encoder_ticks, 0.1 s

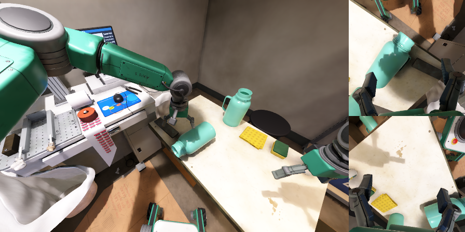R joints 151 8 -16 145 3 -5 -21, 281 -383 231, 0 0 -100, 0 100 0, 116. L joints 106 9 63 94 106 64 -103, 473 9 223, 0 0 -100, 0 100 0, 116. Torso joints 233. Base. Head 5 45. Camera 124 -8 641, 70 7 -71, 9 -100 -1
3768,2139,1869,3697,2087,1992,1809,116,3259,2146,2759,3114,3257,2781,881,116,233,0,0,2048,2106,2559

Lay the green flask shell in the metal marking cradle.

3768,2138,1868,3699,2087,1993,1809,116,3255,2145,2759,3114,3252,2781,862,116,233,0,0,2048,2106,2559
